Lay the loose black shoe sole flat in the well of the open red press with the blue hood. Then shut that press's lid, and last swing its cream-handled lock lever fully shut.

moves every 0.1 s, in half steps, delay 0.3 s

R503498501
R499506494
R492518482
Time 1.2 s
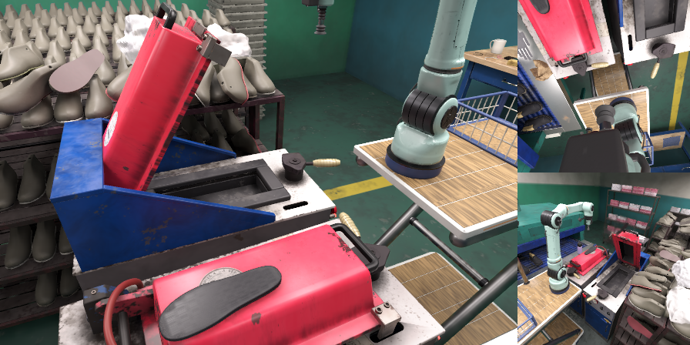C534 R533539435500600500463500593040e618497474

R481536467500498500500
R471556450
R465568439500498500500
R463570436500496500500
R462572434
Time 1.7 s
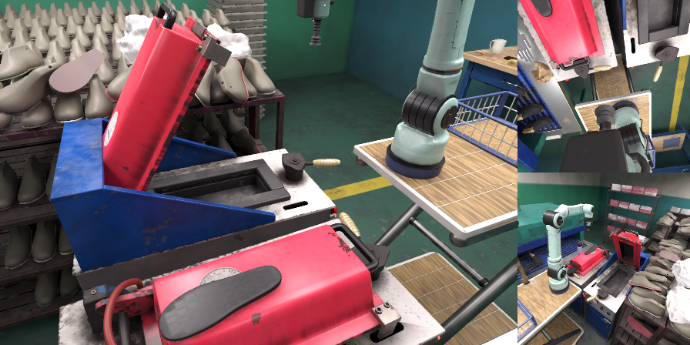C534 R529545429500600500462500592040e615497471

R460572435498498501500
R461572437498498501500
R461572437499496503500
R463570436
R463570436500498500500
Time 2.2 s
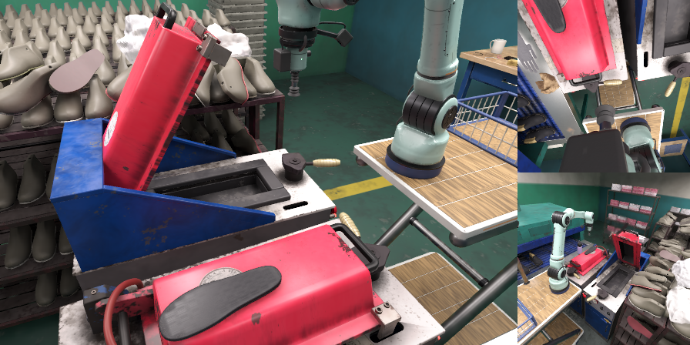C534 R518566411501600500460500592040e600502459

R462572434500498500500
R460572435498496501500
R461572437
R461572437500498500500
R463572436500496500500
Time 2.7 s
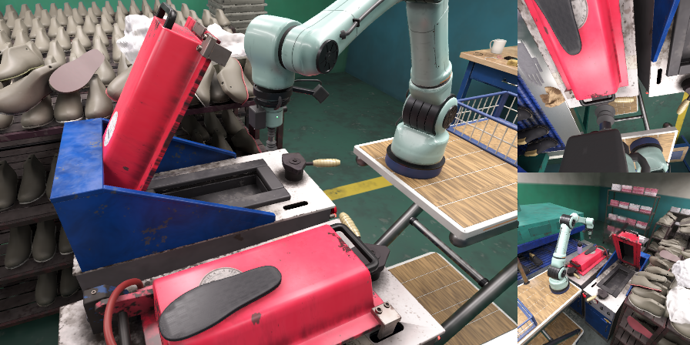C534 R506586393500600500457500590040e584512444

R463570436
R461570437498498501500
R461574437498498501500
R464578442498498501500
R469582446498498501500
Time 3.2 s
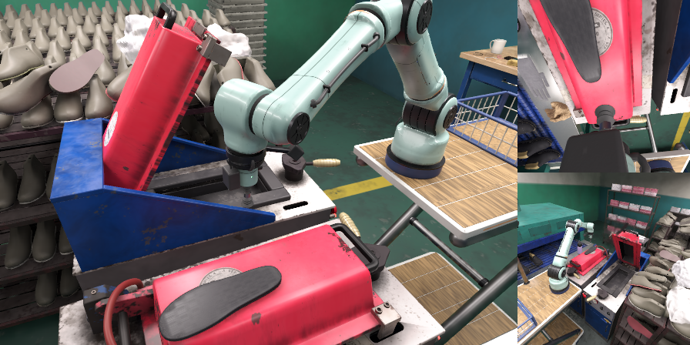C534 R495607375501600500455500589040e569529429

R474586455499498503500
R480590465501498502500
R487576477500498500500
R495556491
R499530498
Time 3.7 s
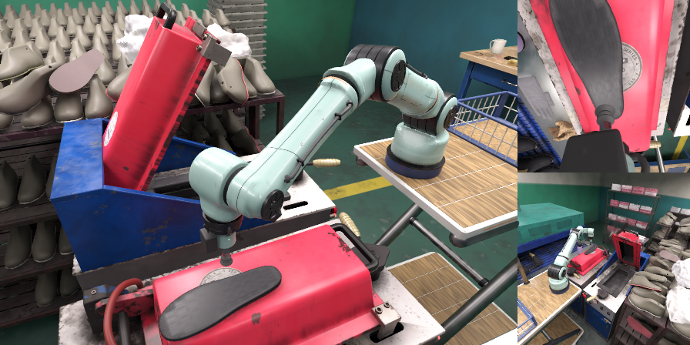C534 R486630360500600500453500588040e558553416

hold
R501500502
hold
hold
hold
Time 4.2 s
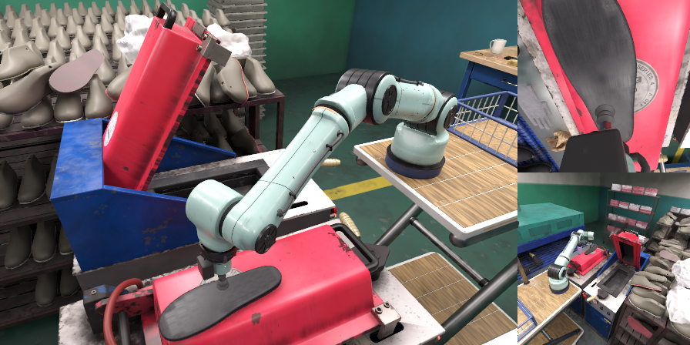C534 R484641357500600500452500588040e555564413

R502496503
R502494503
R504494502
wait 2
R501500502500500500460
R501510502
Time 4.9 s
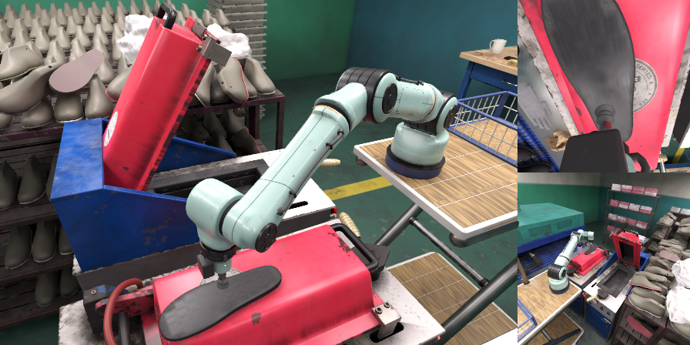C534 R484641358500600500452500588040e555563413

R499524503
R499536503
R499538503
R501532502
R501522502
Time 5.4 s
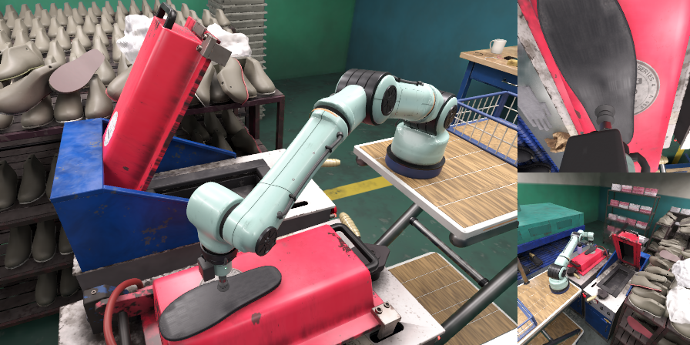C534 R484644358500600500452500588000e555565413

hold
hold
R501488502
R501474502
R502456499
